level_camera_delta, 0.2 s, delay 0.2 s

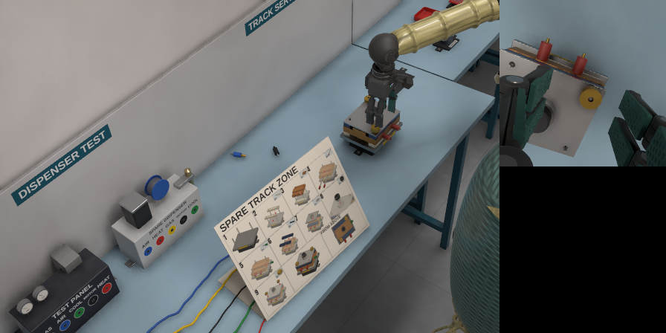R 260 1270 1455, 0 100 0, -58 0 -82, 68. Base. Camera 1440, -8 70 71, 99 11 0

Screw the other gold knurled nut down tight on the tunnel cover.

R576471526501490499543
